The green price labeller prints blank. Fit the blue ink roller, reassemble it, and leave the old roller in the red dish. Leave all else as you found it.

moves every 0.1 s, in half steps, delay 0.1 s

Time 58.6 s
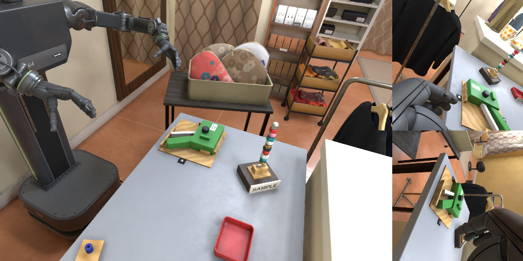C539 R426601377544575450575499566081t513490603i518589604m503590605r489590602l476588586e326568344 L477601486479531407405471512081t513510603i518411604m503411605r489410602l476412586e411594582

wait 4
R497498500
hold
hold
hold
B502498502
B507492510
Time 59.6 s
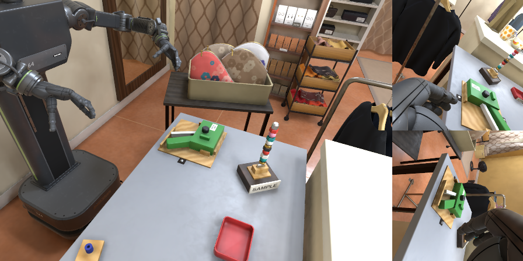C539 R425601377543575450576500566081t513490603i518589604m503590605r489590602l476588586e326568344 L477601486479531407405471512081t513510603i518411604m503411605r489410602l476412586e411594582

B515484520
B524476531
B532469540
B538463548
B542459554
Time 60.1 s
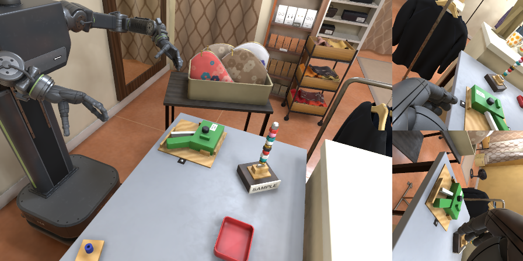C539 R438601372547575454570500572081t513490603i518589604m503590605r489590602l476588586e342568331 L480601486488531406404472503081t513510603i518411604m503411605r489410602l476412586e406593575

B546456558
B548455560
B548454561
B546456559
B543458555
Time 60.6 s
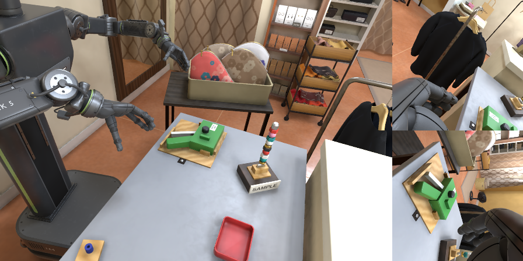C539 R469602365555575464554500584081t513490603i518589604m503590605r489590602l476588586e387568304 L488601485506531405405471485081t513510603i518411604m503411605r489410602l476412586e397594556

B539463549
R495496504 B533468542
B526475533
B517482524
B509490513
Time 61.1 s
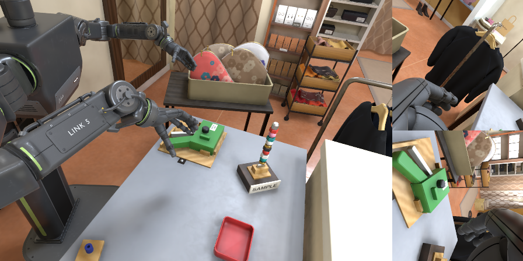C539 R501602364561576476537500593081t513490603i518589604m503590605r489590602l476588586e427568290 L496601485524531408410471467081t513510603i518411604m503411605r489410602l476412586e393594540

hold
hold
hold
hold
hold
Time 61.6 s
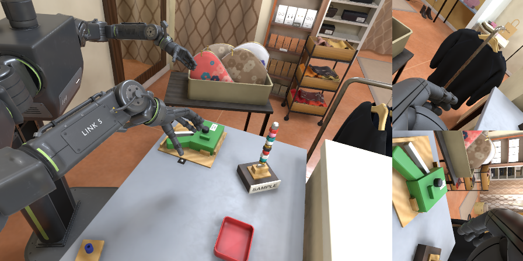C539 R503601365562575477535500594081t513490603i518589604m503590605r489590602l476588586e432568289 L496601486526531409411472465081t513510603i518411604m503411605r489410602l476412586e392594538

hold
hold
hold
hold
Li501500500r500507501l500501501
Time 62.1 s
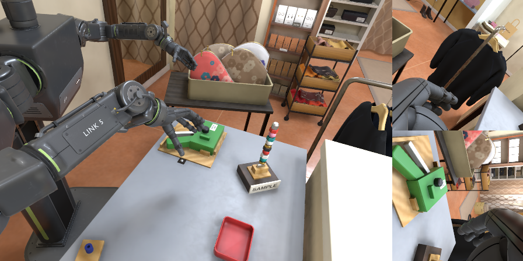C539 R503601365561575477535500594081t513490603i518589604m503590605r489590602l476588586e432568289 L497601486526531409411471465081t513510603i518411604m503411605r489410602l476412586e392594538

Lm501500500r500532497l501517506
Li502500500m502500500r501553476l505544499
Lr502546460l506552476
Lr501523459l504535460
Lr501504476l501511467
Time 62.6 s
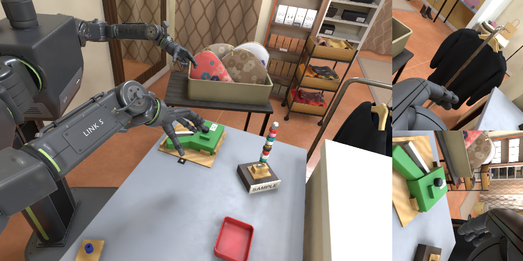C539 R504601365561575477535500594081t513490603i518589604m503590605r489590602l476588586e432568289 L497601486526531409411471465081t513510603i520411604m505411605r491462580l481456584e392594538

Lr500500493l500501486
Lr500500498l500500496
Rm500499500 Lr500500498
Ri498500500m500487500r500493501l500499501 Ll500499498
Ri497500500m500460488r500468497l501483506
Ri496500500m501454471r501447475l505456499
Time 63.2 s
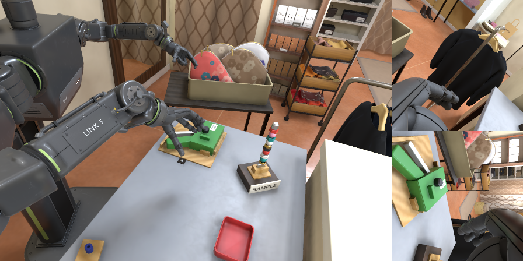C539 R504601365561575477535500594081t513490603i518589604m503589605r489590602l476588586e432568289 L497601486526531409411471465081t513511603i520411604m505411605r491467556l482468551e392594538

Ri497500500m502465461r502455458l506448476 Ll501500500
Rm502485469r501477462l504465460
Rl501489467
Rl500499487
Rr501500498l500500496
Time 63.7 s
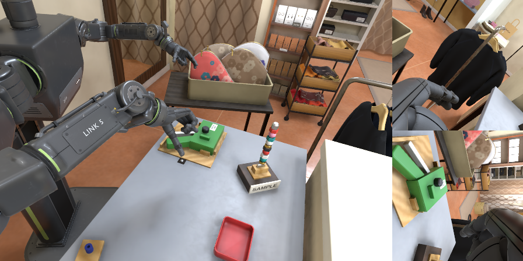C539 R504601365561575477535500594061t513489603i513589604m505537565r491533562l482532559e432568289 L497601486526531409411471465081t513511603i520411604m505411605r491466556l482467550e392594538

R496506498t500505501i500495501r500501496l500500498 L501500492504502499500t500495501i500508501m500506500
R496518495t500511501i500489501r500501496 L506502475512504499500t500489501i500514501m500511500
R494536492t500512501i500488501 L512506459522510499500t500488501i500513500m500512500e541450512
R492552489500502500500t500513500i500491499 L518510444530512500500t500488500i500511500m500512500e558478504
R489558486t500512500i500491499 L522512436537514500500t500488500i500512500m500512500
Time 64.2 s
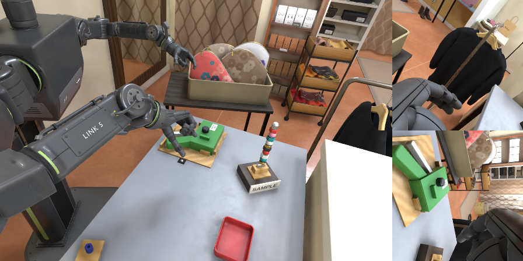C539 R503604364561575477535500594045t513499605i513577606m505537562r491534556l482532551e431569288 L498602482524536410410474466066t513501605i520424605m505420605r491466556l482467550e395589539

R490552487t500512500i500489500 L523512430542516499500t500488500i500512500m500512500
R491538492t500512500i500487500 L525512424544518499500t500488500i500505500m500511500
Rt500510500i500488500 L528512414544518499500t500496500i500504500m500505500
R496510498t500508500i500495500 L530514410543518498500t500497500m500504500
Rt500502500i500496500 L531514407543518498500t500498500
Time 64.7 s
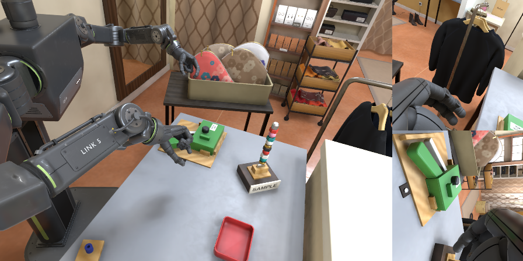C539 R502614362561575476536500593019t513517605i513561605m505537562r491534556l482532551e429572287 L503606468514560421406483470036t513485605i520437605m505437605r491466556l482467550e413599534

Rt500503500 L529514408543518498500t501481495i499510498m500510497r500500498l500500498e612520436
R497498500t501510497i501489497m500500499r500500499l501500499 L527514410546518498500t500498500i500501500m500501500r501500500l500500499e610494440
Rt500501500i500499500m499500500r501500500 L527514410546518498500r500500501l500500501e605472447
Rt501510498i501491498m500500499r500500499 L527516410546518498500i501495501r500500501l500500501e604458442
Rt499497501i499505501m500500501r500500501 L527518410543518498500e601450438
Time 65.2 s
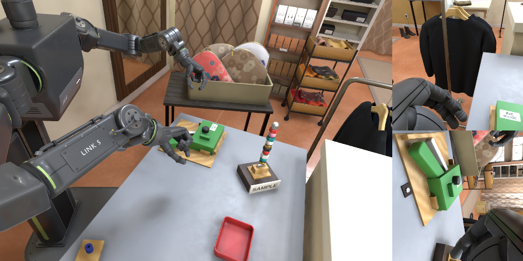C539 R502614362561575476536500593006t513525603i514552604m505537562r492534555l482532550e429572287 L509610450506582443403492478025t513479604i520441605m505441605r492467555l482467550e436602522

Ri499504501 L529518408543516498500i500499500m500499500e596444431
L527520410542516499500e591438425
L527518415543516498500e585428419
L523516420543518498500e575428417
Rt500499500 L524516422543518498500e567426410
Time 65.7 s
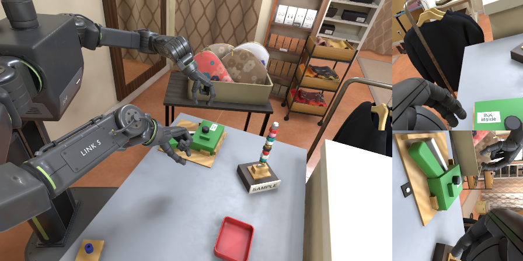C539 R502614362561575476536500593011t513523604i513556605m505537563r492534556l482532550e429572287 L516615432501596471401497489031t513482605i520439605m505439605r492467556l482467550e456590508

Rr500500499 L521516427540516497500e558430407
L517512440533514498500e545434417
L513508458524510499500e529452436
L506502478e515472464
hold
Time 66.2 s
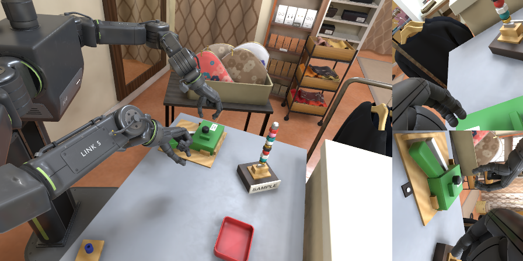C539 R502614362561576476536500593012t513522604i513556605m505537563r492534555l482532550e429572287 L520619418500600498400500500031t513482605i520439605m505439605r492467556l482467550e467576490

L497500500
hold
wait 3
L497498502
R500498503 L496498505
hold
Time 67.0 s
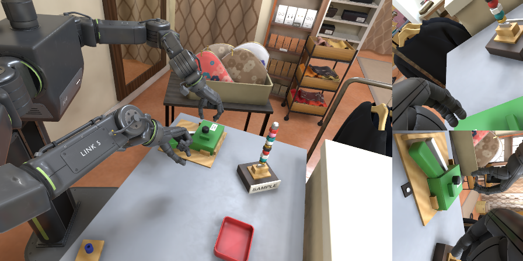C539 R502614362561576476536500593012t513522604i513556605m505537563r492534555l482532550e429572287 L521619417500600500400500501031t513482605i520439605m505439605r492467556l482467550e468575488

hold
hold
L496510501500510500500e498498507
L493522500499522498500e495502514
L490534500499534498500e491508524
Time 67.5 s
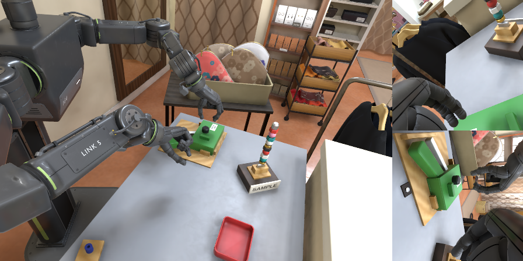C539 R502614362561575476536500593012t513522604i513556605m505537563r492534555l482532550e429572287 L520620417500600500400500504031t513482605i520439605m505439605r492467556l482467550e468575489

L490544500499542498500
L493544500500548500500
L496542501500550500500
L497534502500550500500
L498528504500552500500
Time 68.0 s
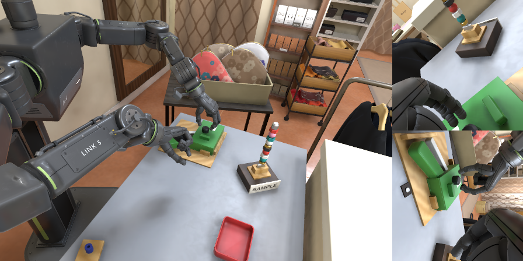C539 R502614362561576476536500593012t513522604i513556605m505537563r492534555l482532550e429572287 L519628417500600500406500534031t513482605i520439605m505439605r492467556l482467550e466578494

R497498502 L497518502498564501500
L497510502498580501500
L500502503499596498500
L501498502499606498500
L501496502498604497500
